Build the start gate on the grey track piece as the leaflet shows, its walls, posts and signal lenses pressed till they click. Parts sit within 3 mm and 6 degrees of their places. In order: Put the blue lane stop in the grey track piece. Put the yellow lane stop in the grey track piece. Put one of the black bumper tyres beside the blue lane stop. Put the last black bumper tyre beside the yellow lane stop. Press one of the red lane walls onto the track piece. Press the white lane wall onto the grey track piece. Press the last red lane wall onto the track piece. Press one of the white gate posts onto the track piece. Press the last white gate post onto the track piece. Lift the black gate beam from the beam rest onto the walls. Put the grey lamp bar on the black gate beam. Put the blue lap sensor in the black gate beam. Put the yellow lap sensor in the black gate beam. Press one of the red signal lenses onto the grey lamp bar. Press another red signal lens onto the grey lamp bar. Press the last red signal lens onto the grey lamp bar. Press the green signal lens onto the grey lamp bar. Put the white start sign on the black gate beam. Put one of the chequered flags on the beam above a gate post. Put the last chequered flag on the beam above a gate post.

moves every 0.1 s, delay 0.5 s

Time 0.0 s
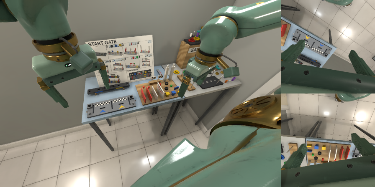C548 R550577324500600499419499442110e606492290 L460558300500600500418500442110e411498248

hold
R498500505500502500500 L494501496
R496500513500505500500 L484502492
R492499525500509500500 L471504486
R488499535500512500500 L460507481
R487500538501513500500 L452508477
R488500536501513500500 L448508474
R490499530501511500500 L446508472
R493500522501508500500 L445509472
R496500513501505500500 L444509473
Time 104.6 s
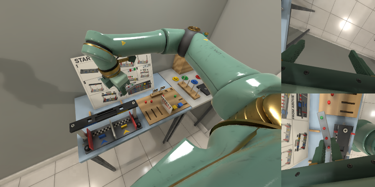C548 R475586323516598515566501425015e531536340 L375574259500600500419500442110e378513187

R494517494499502501500
R499511499
hold
hold
hold
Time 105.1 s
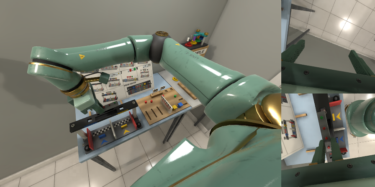C548 R458589304519598510545500411015e511540333 L375574259500600500419500442110e378513188

R501500500
R501502500
R501504500
R501505500
R501505500
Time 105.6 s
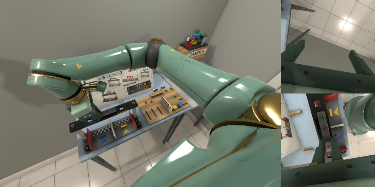C548 R457593303518598509545500411015e511543333 L375574259500600500418500442110e378513188

R500505500
R500504500
R500503499
R501501499
hold
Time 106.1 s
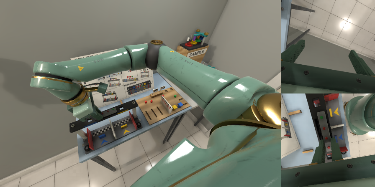C548 R458595304518598509545500411015e511544333 L375574259500600500419500442110e378513187

hold
hold
R501500500500500501510
R500500500500500500508
hold
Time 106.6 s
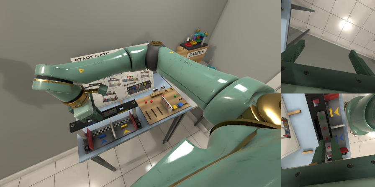C548 R458596304519598510545500411015e511544333 L375574259500600500419500442110e378513188

R500500499
R501499499
R501490500
R503481501
R514475504500500501500
R528477509499500502513
R542487515
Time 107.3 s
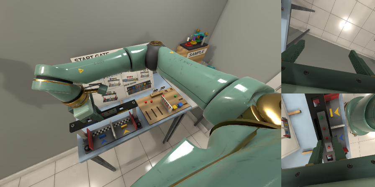C548 R457596304519598510545500411025e511544332 L375574259500600500419500442110e378513188

R552499519499500502500
R556508519498500502500
R556511519498500502500
R555511519499500502500
R556512519499501502500
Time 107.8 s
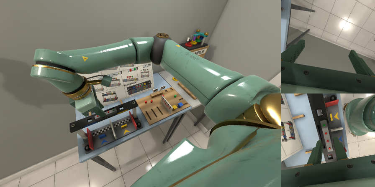C548 R465587306517598509545501411036e522539338 L375574259501600500419500442110e378513188

R556512519498500502500
R555512519498500503500
R555512519498500503500
R556511519499500502500
R556511519499500502500
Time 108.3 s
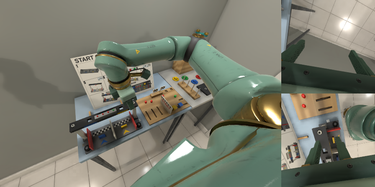C548 R494591317512599507545501411036e557543342 L375574259501600500418500442110e378513187

R554511519499500503500
R555512519498500503500
R554514519499500502500
R551520518499501502500
R545525516499501502500
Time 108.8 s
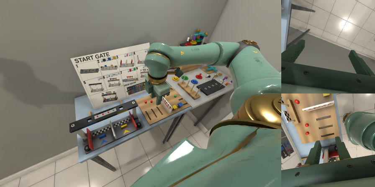C548 R522597327506600503545500411036e594543328 L375574259501600500418500442110e378513187

R534530511
R520531507
R509527503
R503520501
R501510500
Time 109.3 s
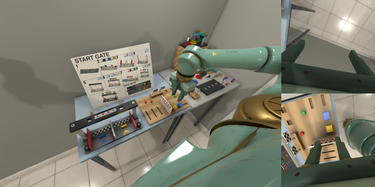C548 R549606337501600500544500410036e615537307 L375574259501600500419500442110e378513188

R500503499
hold
hold
R499506500500499501500
R499512500
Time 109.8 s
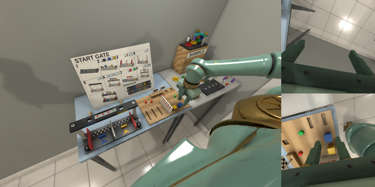C548 R557620339500600499544499410036e615537306 L375574259500600500419500442110e378513187

R500514500500500501500
R501512499
R501507499
hold
hold
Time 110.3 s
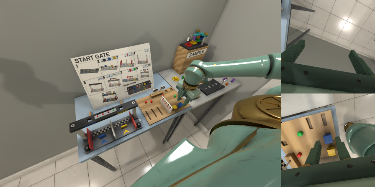C548 R556622339499600500545500411036e615538307 L375574259500600500418500442110e378513188

R500499500500500500464
hold
hold
hold
R500498499
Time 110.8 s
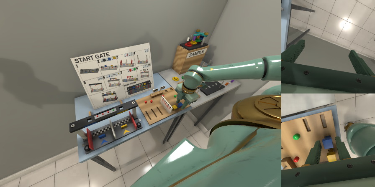C548 R557626339498600500544500410036e614538308 L375574259500600500418500442110e378513188

R500490499
R499479500
R496465499
R492454496e506497491
R481451493
R470453489
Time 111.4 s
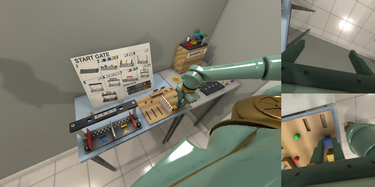C548 R557624339499600500544500410021e615538307 L375574259500600500419500442110e378513187

R459462485
R450471482
R445481481
R443486480
R443488479
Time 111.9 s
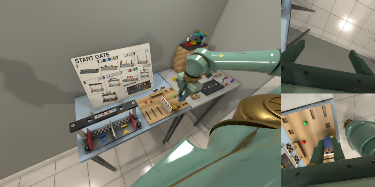C548 R549602337499600500545501410021e615537307 L375574259500600500419500442110e377513188

R443489479
R443489479e434504534
R443489479
R443489479
R443489480
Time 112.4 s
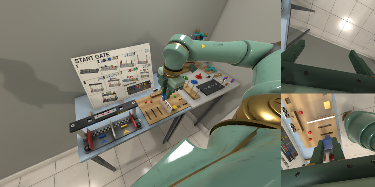C548 R522592327500600500545500411021e594543328 L375574259500600500419500442110e378513188

R443489480
R443489479
R443489479
R443489480
R444492480
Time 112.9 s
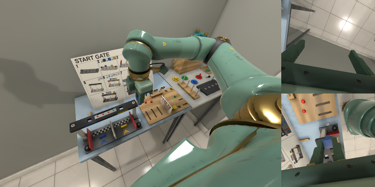C548 R492586316500600500545500411021e558544342 L375574259500600500419500442110e378513188

R446496481500500501500
R455506485
R466515489
R481520494
R493519499
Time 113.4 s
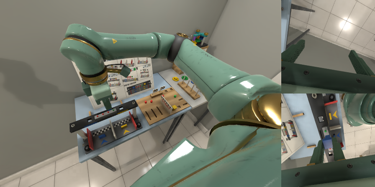C548 R462581305500600501545500411021e525540339 L375574259500600500419500442110e378513188

R500512501
R501504501
hold
hold
hold
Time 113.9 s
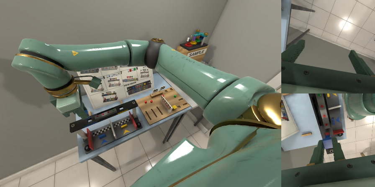C548 R447587300500600500545500411021e511544332 L375574259500600500418500442110e378513188

hold
hold
R501499500
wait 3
R500501500
R500503500
R500505500
R500505500
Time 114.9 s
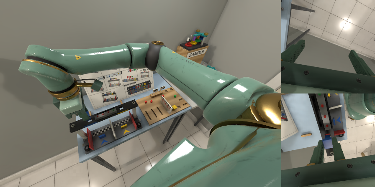C548 R447588300499600500545501411021e511544333 L375574259500600500419500442110e378513188

R501505500
R501505499
R501505499
R501505500
R501505500
R500505500
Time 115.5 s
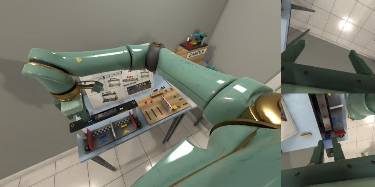C548 R447590300499600500545501411021e511546332 L375574259500600500419500442110e378513188

R500504500
R500504500
R501504500
R501505500
R501505499
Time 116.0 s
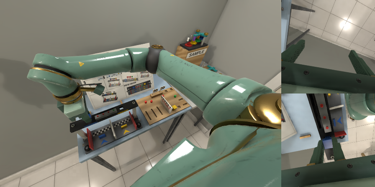C548 R447593300499600500545500411021e512548332 L375574259500600500419500442110e378513188

R500505499
R500503499
hold
hold
R501500500
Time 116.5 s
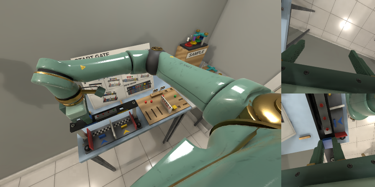C548 R447596300499600500545501411021e512549332 L375574259500600500419500442110e378513188

R501499500500500500510
R500499500500500500508
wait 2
R501498500
R503489500
R508481502
